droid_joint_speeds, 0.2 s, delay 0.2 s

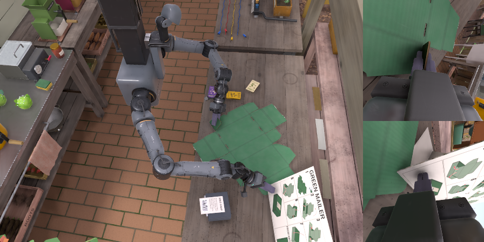R joints 80 67 -92 80 -19 -25 11, 715 -539 53, 85 -22 -47, 46 -10 88, 0. L joints 70 16 -73 97 -61 1 119, 414 -158 29, -12 -71 -69, -65 -47 60, 9. Torso joints 300. Base. Camera 443 -996 1408, -14 52 -85, 99 12 -9

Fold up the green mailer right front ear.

[-0.02, 0.06, 0.00, 0.06, 0.01, -0.01, 0.00, 0.95, -0.03, -0.01, 0.00, 0.04, 0.00, -0.03, 0.03, 1.00, 0.001, 0.004, 0.001, 0.01]
